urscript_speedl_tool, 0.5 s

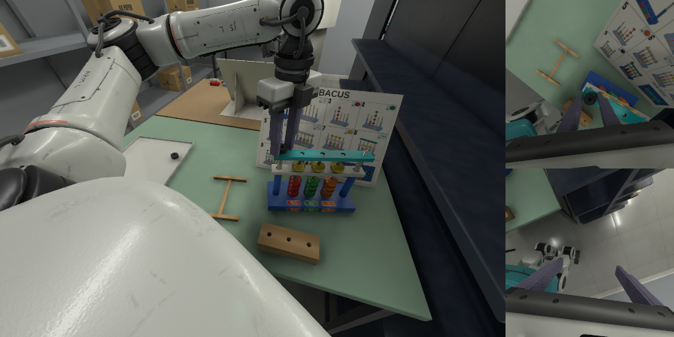R 366 205 -200, 0 100 0, 70 0 -72, 128. L 73 281 367, 0 100 0, 80 0 60, 37. Base. Head 46 44. Camera 492, 0 69 72, 100 0 0

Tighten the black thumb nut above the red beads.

speedl(in_tool([0.000, 0.000, 0.000, 0.00, 0.00, 0.00]), a=5) # right
rq_move(0) # right
speedl(in_tool([0.000, 0.000, -0.001, 0.01, 0.01, -0.48]), a=5) # left
rq_move(255) # left
set_base([0.000, 0.000, 0.000])
set_head([0.00, 0.00])
